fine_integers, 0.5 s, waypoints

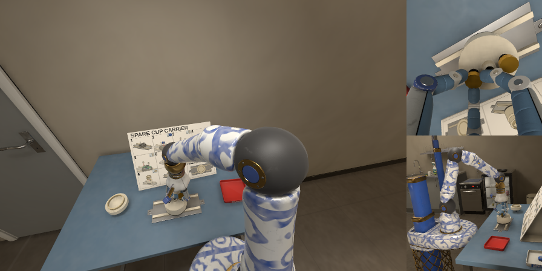R 379 187 95, 0 0 -100, 82 58 0, 20, tips 0 -19 146, 15 9 146, -16 9 146. Base. Camera 26 139 678, 79 -11 -60, -14 -99 0
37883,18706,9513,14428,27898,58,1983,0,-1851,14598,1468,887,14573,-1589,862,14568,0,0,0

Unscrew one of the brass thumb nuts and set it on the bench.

37932,18605,9701,-2721,31316,63,510,0,-480,13937,-30,-212,13672,69,-207,13573,10,-26,-1
